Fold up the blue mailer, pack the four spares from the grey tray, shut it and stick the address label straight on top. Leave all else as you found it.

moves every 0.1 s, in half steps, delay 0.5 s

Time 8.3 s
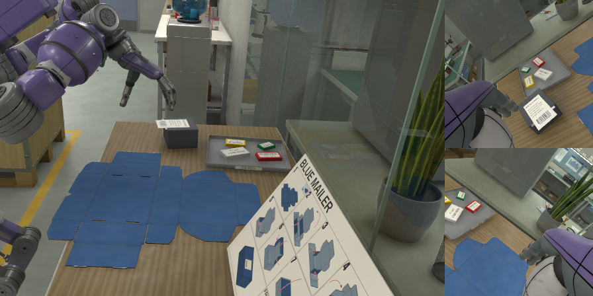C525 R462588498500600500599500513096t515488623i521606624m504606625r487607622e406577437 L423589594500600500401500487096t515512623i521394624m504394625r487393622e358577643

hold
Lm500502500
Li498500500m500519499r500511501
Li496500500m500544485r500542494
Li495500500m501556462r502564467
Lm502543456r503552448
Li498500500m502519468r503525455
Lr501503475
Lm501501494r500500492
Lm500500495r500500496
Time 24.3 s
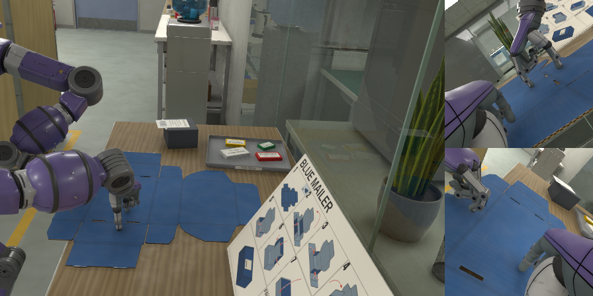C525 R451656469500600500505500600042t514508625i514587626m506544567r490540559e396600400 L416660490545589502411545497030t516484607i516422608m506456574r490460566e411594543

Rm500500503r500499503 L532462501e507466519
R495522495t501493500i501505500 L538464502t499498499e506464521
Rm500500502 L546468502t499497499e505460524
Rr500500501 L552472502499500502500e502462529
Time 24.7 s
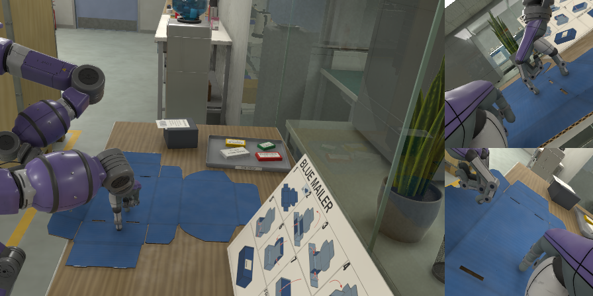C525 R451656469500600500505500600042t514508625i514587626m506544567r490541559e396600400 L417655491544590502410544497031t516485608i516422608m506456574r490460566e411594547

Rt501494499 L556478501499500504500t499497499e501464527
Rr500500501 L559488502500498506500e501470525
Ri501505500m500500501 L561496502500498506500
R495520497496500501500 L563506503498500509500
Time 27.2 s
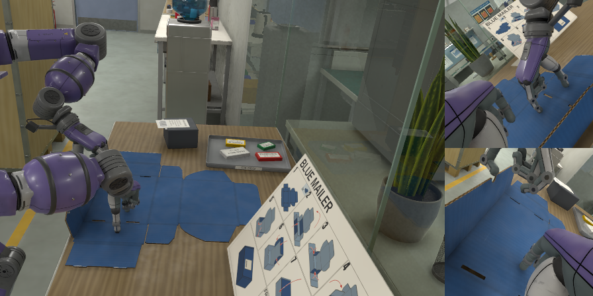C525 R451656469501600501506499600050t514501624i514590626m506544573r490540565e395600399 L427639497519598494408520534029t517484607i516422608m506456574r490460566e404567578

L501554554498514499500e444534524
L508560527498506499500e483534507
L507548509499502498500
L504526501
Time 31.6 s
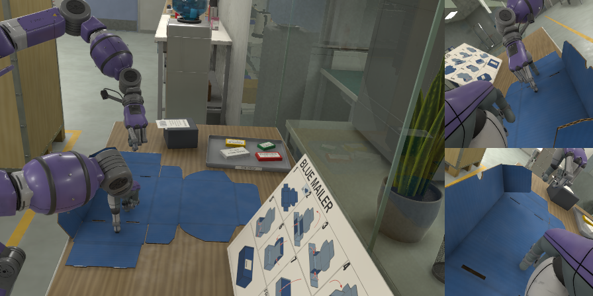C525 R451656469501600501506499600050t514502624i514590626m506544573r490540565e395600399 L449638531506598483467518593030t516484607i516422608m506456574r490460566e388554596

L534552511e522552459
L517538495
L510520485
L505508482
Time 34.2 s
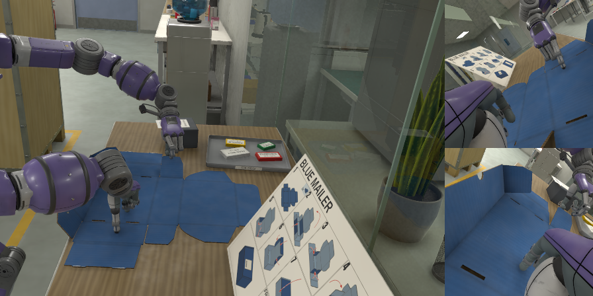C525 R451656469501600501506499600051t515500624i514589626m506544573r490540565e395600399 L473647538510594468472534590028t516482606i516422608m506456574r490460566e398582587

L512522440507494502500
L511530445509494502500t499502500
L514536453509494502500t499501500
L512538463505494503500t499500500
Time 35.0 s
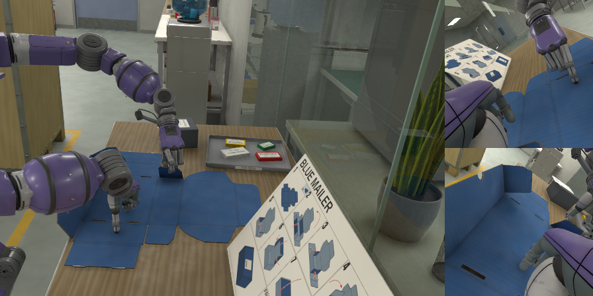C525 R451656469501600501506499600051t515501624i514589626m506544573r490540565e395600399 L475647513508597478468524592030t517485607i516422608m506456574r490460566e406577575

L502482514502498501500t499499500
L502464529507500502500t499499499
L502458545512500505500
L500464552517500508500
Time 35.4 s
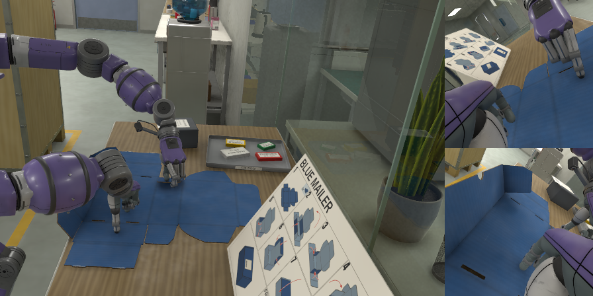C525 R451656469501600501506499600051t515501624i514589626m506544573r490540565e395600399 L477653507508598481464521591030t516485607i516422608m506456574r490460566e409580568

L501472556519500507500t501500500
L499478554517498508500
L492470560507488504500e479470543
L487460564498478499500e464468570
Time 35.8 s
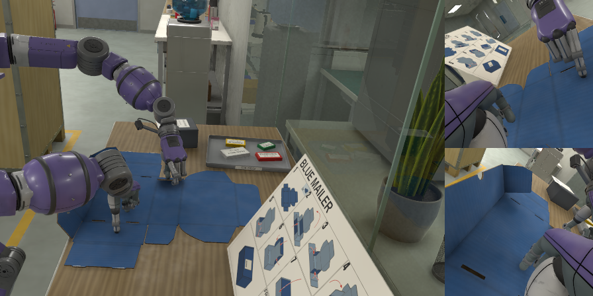C525 R451656469501600501506499600051t515501624i514589626m506544573r490540565e395600399 L478650509507598483463519591030t515484607i516422608m506456574r490460566e408577569

L484460561491476496500
L487468543491480496500
L494484523
L500494508
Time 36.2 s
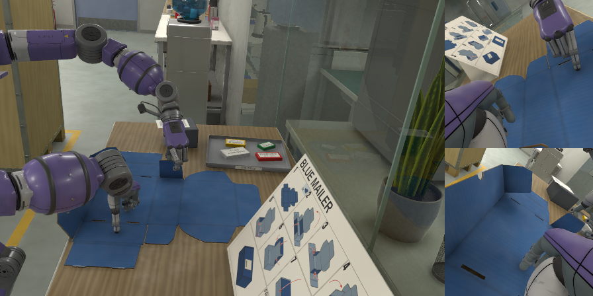C525 R451656469501600501506499600051t515501624i514589626m506544573r490540565e395600399 L477644520503600494462506592029t516484607i516422608m506456574r490460566e407568572

hold
hold
hold
L492510515500502500500
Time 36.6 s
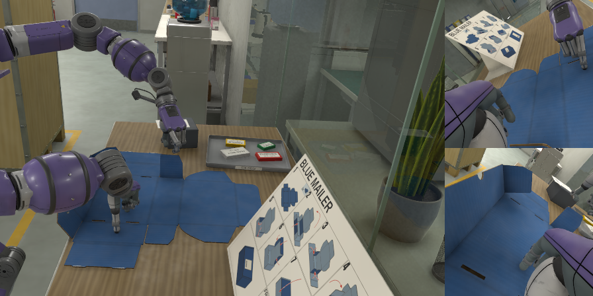C525 R451656469501600501506499600051t515501624i514589626m506544573r490540565e395600399 L474636532505599491449510585029t516484607i516422608m506456574r490460566e400562585

L478520533500506500500
L459536559500512500500
L443548576500518500500
L435554587500522500500
L432556592501522502500
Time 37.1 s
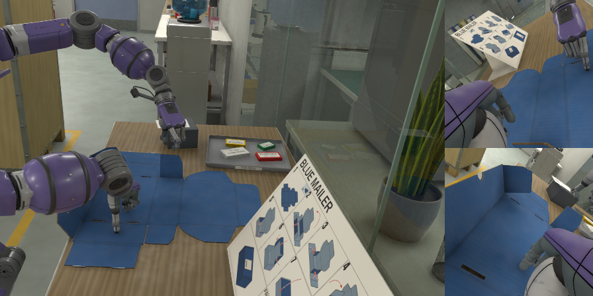C525 R451656469501600501506499600051t515501624i514589626m506544573r490540565e395600399 L473636533506599491448511585029t516484607i516422608m506456574r490460566e398562587

L432556592501522502500
L437556584501520502500
L456552558500514500500
L474550532500508500500
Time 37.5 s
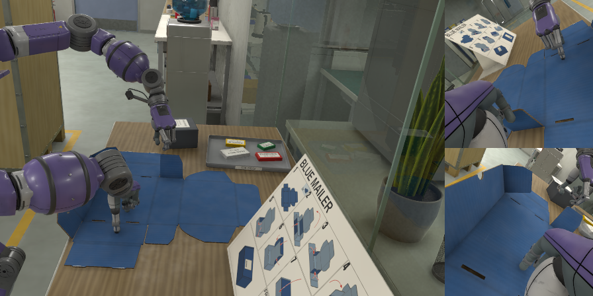C525 R451656469501600501506499600051t515501624i514589626m506544573r490540565e395600399 L464643546505599491456511589029t516484607i516422608m506456574r490460566e393566594

L491536505
L499522490501502502500
L503508481
L503504481
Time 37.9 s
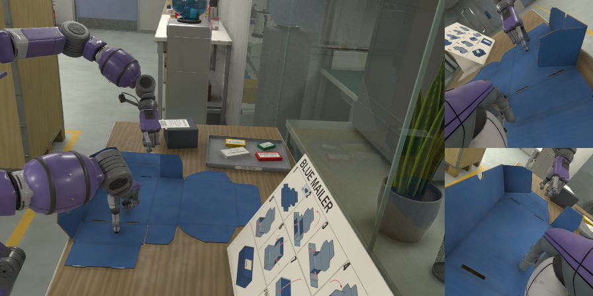C525 R451656469501600501506499600051t515501624i514589626m506544573r490540565e395600399 L450654563504599490469511595029t516484607i516422608m506456574r490460566e382573604

hold
hold
hold
L500498494484500496500
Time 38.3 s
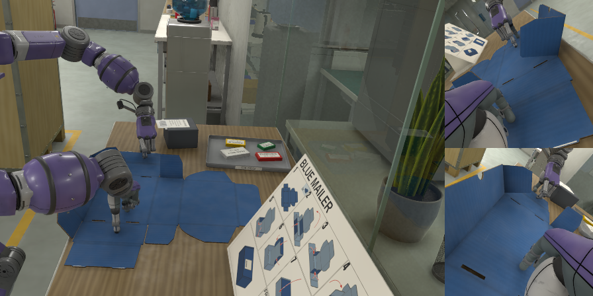C525 R451656469501600501506499600051t515501624i514589626m506544573r490540565e395600399 L448660564503599490472511595029t516484607i516422608m506456574r490460566e381578605

L500490494469500492500
L499486496462500490500t501497499
L501482496464500491500
L502478493471500492500t502496498
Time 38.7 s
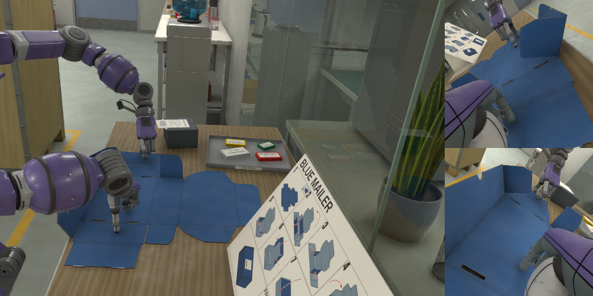C525 R451656469501600501506499600051t515500624i514589626m506544573r490540565e395600399 L448660563503599491472510595031t515485607i516422608m506456574r490460566e382577605

L502476491479500493500t502495498
L502472485
L502468477t501497499
L502464470t501496500i501504499r500500499
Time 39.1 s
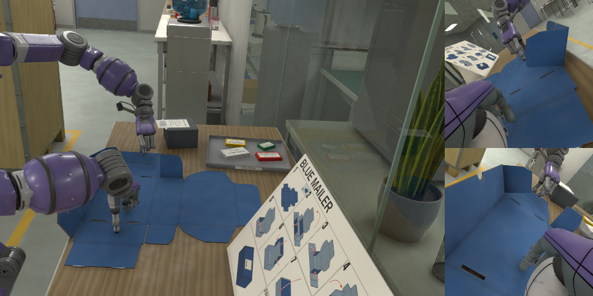C525 R451656469501600501506499600051t515500624i514589626m506544573r490540565e395600399 L448658563508596472473529592032t515486608i516422608m506456574r490460566e379582607

L502466464t501495500i501505499m500500498r500500498
L502470456496500501500m500500497r500500497
L502476448m500500497
L500486435496504501500t501493499i500502500m500500498r500499498e511492495
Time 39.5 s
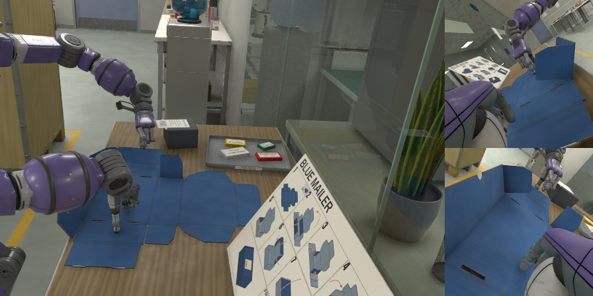C525 R451656469501600501506499600051t515500624i514589626m506544573r490540565e395600399 L448652563512592462475540588030t515485607i516422608m506456574r490460566e376584608

L499500432494508500500t501493499i500503500m500500498r500499498e520498488
L499512432492508500500t501494499i501505499m500500498
L502522439489508499500t501497500i501505499m500500497r500500498
L500526448489508499500t500498501i501506499r500500498
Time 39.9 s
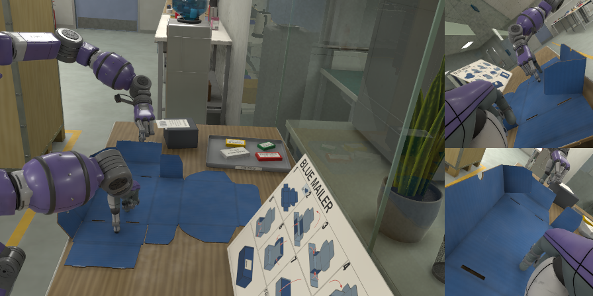C525 R451656469501600501506499600051t515500624i514589626m506544573r490540565e395600399 L448644558512592462474540588028t515485607i517427607m506456572r490460564e374580609

L501514458493508498500t500499501i500502500
L499510475500508500500t501498501i500501501m500500501r499500500
L500506494507508502500t501498500i500502500r500500501
L500502515516508504500t501497500i500503500
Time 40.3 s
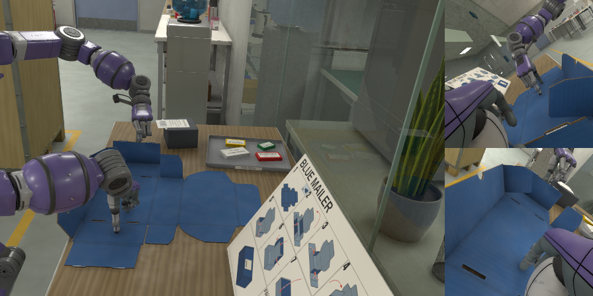C525 R451656469501600501506499600051t515501624i514590626m506544573r490540565e395600399 L448642545510590459478543588016t517475605i517431606m506456569r490459561e377578608

L500496529524508504500t501496499i501504499
L501496533530508504500i500502500
L500496529530508504500i500502500
L500500521524504504500t501498500r500500501
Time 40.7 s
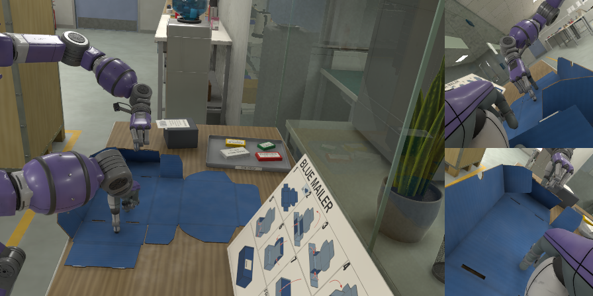C525 R451656469501600501506499600051t515501624i514590626m506544573r490540565e395600399 L447645538508589456484545588013t517473605i518434606m506456568r490459560e381582605

L501502512515502502500t500498500i500502500m500500501
L502504506509500502500t500497500i500503500
L500504506506500500500t500497500i500503500
L500504506506500500500t500496499i500504499
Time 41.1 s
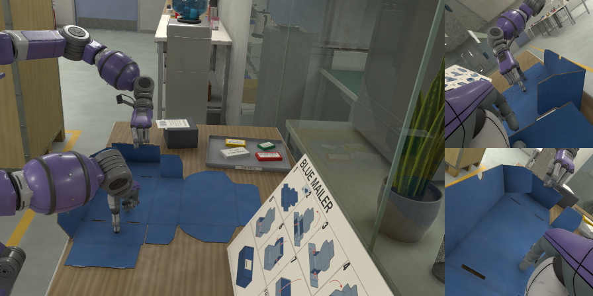C525 R451656469501600501506499600051t515501624i514590626m506544573r490540565e395600399 L447644545503596474489527596007t517469605i518438606m506456569r490459561e383575604

L500504506506500500500t501495499i501504499m500500499r500500499
L502504506507500502500t501495499i501504499
L500504506507500502500t501495499i501504499
L502504506506500500500t500495499i500504499m500500499r500500499
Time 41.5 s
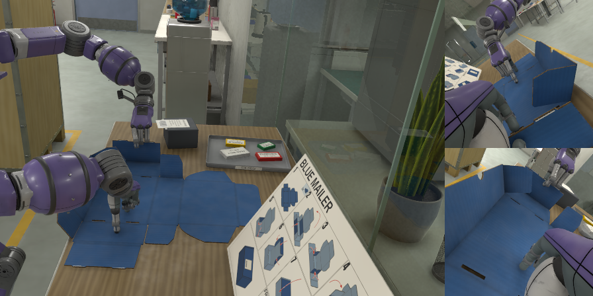C525 R451656469501600501506499600051t515501624i514590626m506544573r490540565e395600399 L446644547502598481489519598004t518467605i518440606m506457569r490459562e384572603

L501502504508500500500t500495498i500505498
L499490498509500502500t501494498i501505498m500499499r500499499
L501476489509500502500t501493497i501506498m500499499r500499499
L501464481509500502500t501492496i501507497m500499499
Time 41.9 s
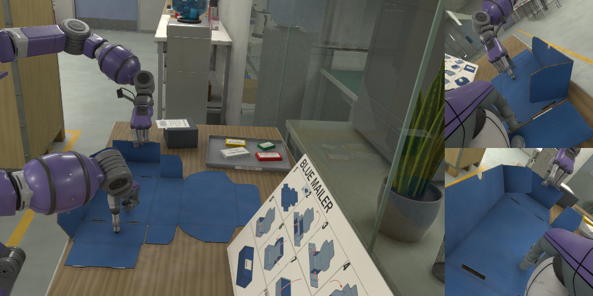C525 R451656469501600501506499600051t515501624i514590626m506544573r490540565e395600399 L446645549501599486489514598000t518462604i519445605m506457568r490459561e384571603

L503456472511500501500t501491495i501508496m500500499r500500499
L503452460513500503500t502490495i502509495m500500499e512466484
L504452449517500501500t502489494i502510494m500500498r500500498e520458474
L503458439517500501500t502488494i502511494e526458466
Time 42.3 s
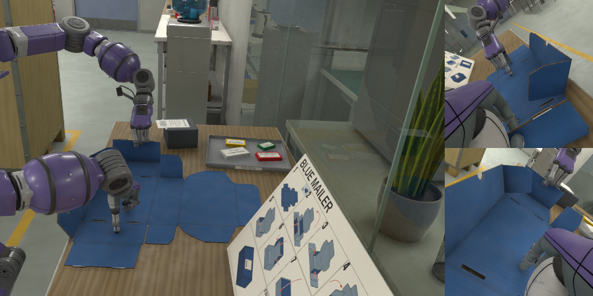C525 R451656469501600501506499600051t515501624i514589626m506544573r490540565e395600399 L446644549501600491489509599000t518461605i519446606m506456567r490458560e384569603

L504466432515500502500t502487493e530466460
L503478429515500502500i502512492m500500499e536472452
L504486426518502503500t502486492i502513491r499499499
L504494432519502503500
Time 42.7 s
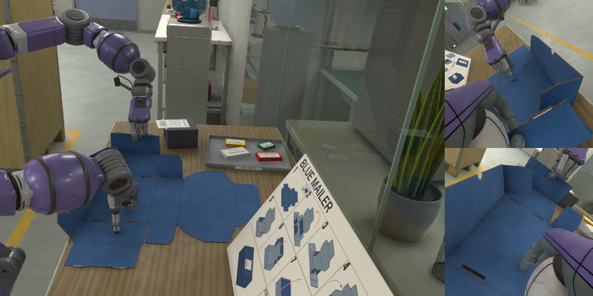C525 R451656469501600501506499600051t515501624i514589626m506544573r490540565e395600399 L446635543500600500488500599000t518461605i519446607m506456566r490458559e386562601

L504504447517500501500
L503506468511500501500
Lt502485492i503514490m500499499r500500499
hold
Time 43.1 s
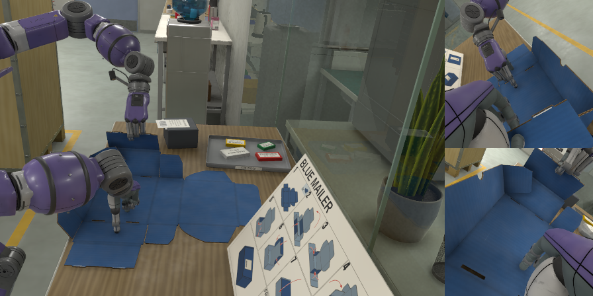C525 R451656469501600501506499600051t515500624i514589626m506544573r490540565e395600399 L446628530499599512488488599000t518461606i519446608m506456564r490458557e392555593

hold
Le500514508
Le501532516
Le501552525
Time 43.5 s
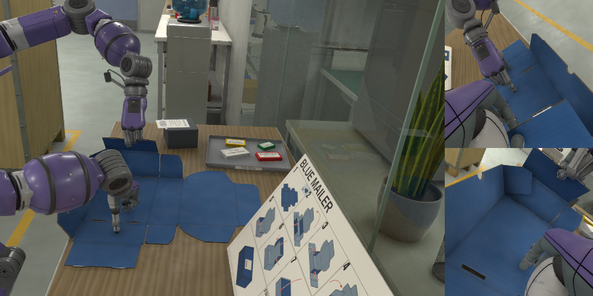C525 R451656469501600501506499600051t515501624i514590626m506544573r490540565e395600399 L446628521498597523489477597000t517461605i519446608m506456564r489457557e398549581

Le503564524
Le502564522
Re502506506 Le501562516
Li503515489e498562515
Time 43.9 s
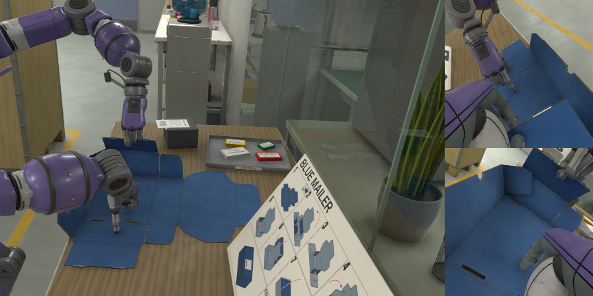C525 R451656469501600501506499600051t515501624i514590626m506544573r490540565e395600399 L446628521498597523489477597000t517461605i519446608m506455563r489457556e398550582

Le500562508
Le498564507
Le500562500
Le499564496
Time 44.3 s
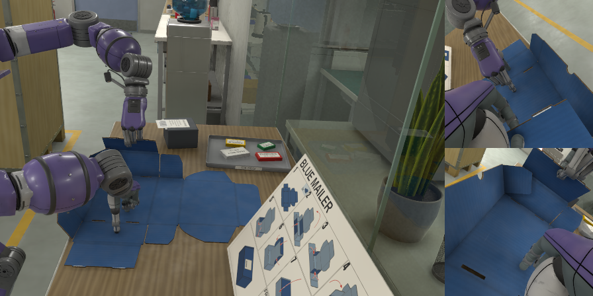C525 R451656469501600501506499600051t515501624i514590626m506544573r490540565e395600399 L446628521498597523489477597000t517461605i519446608m506455563r489457556e399561586

Le500566492
Le499564488
Lt502489495i503511492e498560486
Lt501496498i501504497
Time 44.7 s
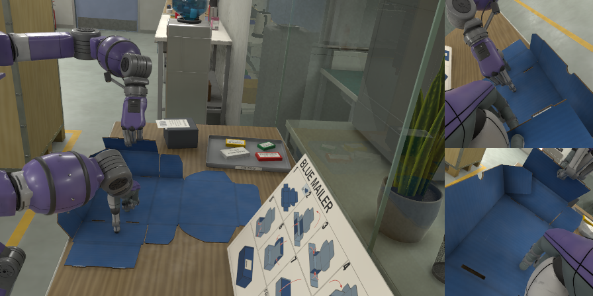C525 R451656469501600501506499600051t515501624i514590626m506544573r490540565e395600399 L446628521498597522489477597000t517461605i519446608m506455563r489457556e398573588

L502506501t500501500i500499500
Lt500501500i500499500
Lt500502500i500498500
Lt500502500
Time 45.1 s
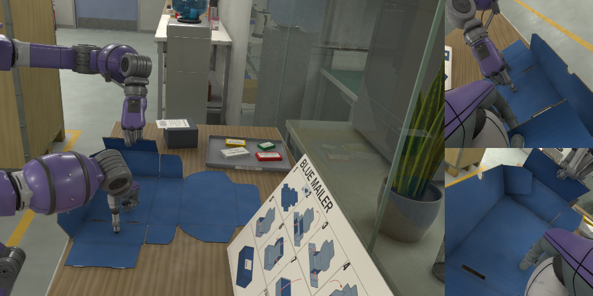C525 R451656469501600501506499600051t515501624i514590626m506544573r490540565e395600399 L446628521498597522489478597000t517461605i519446608m506455563r489457556e398588586

Lt500506500i499493499m500501502r500501502
Lt499513500i498489499m500501505r500501505
Lt499518500i498486499m500502507r501503506
Lt499517500i499490500m500501507r501502507
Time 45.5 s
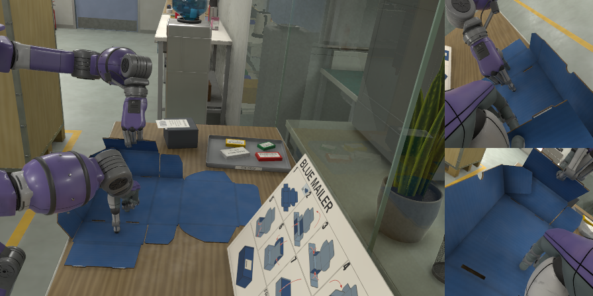C525 R451656469501600501506499600051t515500624i514590626m506544573r490540565e395600399 L446628521498597522489478597000t517463606i519444609m506455563r489457556e398590586

Lt499511499m500500506
Lt501506499r500500504
L502502501
L501502512498500501500t502501498m500500501
